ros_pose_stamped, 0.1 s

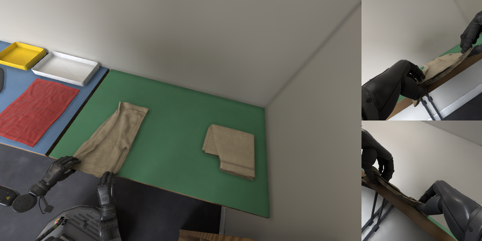R 427 -102 23, 75 52 -41, 29 29 91, 0, tips 13 37 126, 17 52 126, 5 51 126, -13 47 122, -27 49 109. L 402 60 11, 74 -10 -67, -67 -2 -74, 22, tips 15 -28 124, 21 -65 125, 4 -65 125, -13 -66 122, -28 -68 109. Base. Camera 356 -439 885, 52 15 -84, 43 -89 11
right_pose: {position: {x: 0.4272, y: -0.1016, z: 0.0228}, orientation: {x: 0.361, y: 0.757, z: 0.472, w: 0.273}}
right_gripper: {position: 0.0000}
right_thumb: {thumb_x: 0.0129, thumb_y: 0.0367, thumb_z: 0.1259}
right_index: {index_x: 0.0168, index_y: 0.0522, index_z: 0.1258}
right_middle: {middle_x: 0.0045, middle_y: 0.0512, middle_z: 0.1263}
right_ring: {ring_x: -0.0126, ring_y: 0.0469, ring_z: 0.1220}
right_little: {little_x: -0.0272, little_y: 0.0491, little_z: 0.1093}
left_pose: {position: {x: 0.4020, y: 0.0600, z: 0.0114}, orientation: {x: -0.637, y: 0.655, z: -0.322, w: 0.248}}
left_gripper: {position: 0.0220}
left_thumb: {thumb_x: 0.0150, thumb_y: -0.0281, thumb_z: 0.1240}
left_index: {index_x: 0.0210, index_y: -0.0653, index_z: 0.1254}
left_middle: {middle_x: 0.0042, middle_y: -0.0649, middle_z: 0.1253}
left_ring: {ring_x: -0.0126, ring_y: -0.0662, ring_z: 0.1216}
left_little: {little_x: -0.0279, little_y: -0.0677, little_z: 0.1091}
base: {forward: 0.0000, left: 0.0000, turn_left: 0.000}

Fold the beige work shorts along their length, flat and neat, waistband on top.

right_pose: {position: {x: 0.4273, y: -0.1017, z: 0.0228}, orientation: {x: 0.362, y: 0.756, z: 0.472, w: 0.272}}
right_thumb: {thumb_x: 0.0172, thumb_y: 0.0660, thumb_z: 0.1143}
right_index: {index_x: 0.0193, index_y: 0.0365, index_z: 0.1198}
right_middle: {middle_x: 0.0045, middle_y: 0.0429, middle_z: 0.1225}
right_ring: {ring_x: -0.0126, ring_y: 0.0468, ring_z: 0.1220}
right_little: {little_x: -0.0271, little_y: 0.0491, little_z: 0.1093}
left_pose: {position: {x: 0.4016, y: 0.0610, z: 0.0116}, orientation: {x: -0.638, y: 0.654, z: -0.321, w: 0.249}}
left_gripper: {position: 0.0217}
left_thumb: {thumb_x: 0.0148, thumb_y: -0.0281, thumb_z: 0.1239}
left_index: {index_x: 0.0203, index_y: -0.0651, index_z: 0.1253}
left_middle: {middle_x: 0.0041, middle_y: -0.0648, middle_z: 0.1253}
left_ring: {ring_x: -0.0126, ring_y: -0.0660, ring_z: 0.1215}
left_little: {little_x: -0.0278, little_y: -0.0671, little_z: 0.1090}
base: {forward: 0.0001, left: 0.0000, turn_left: 0.000}
